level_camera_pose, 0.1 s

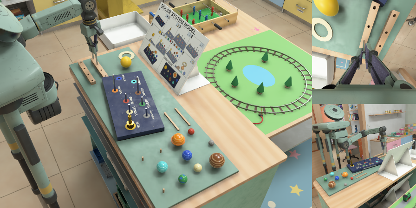R -312 907 1357, 0 100 0, -70 0 -72, 6. Base. Camera 1029, 0 69 73, 100 0 0
R422727589500600500430500428006 B500500500

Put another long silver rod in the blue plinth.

R422724589500600500430500428000
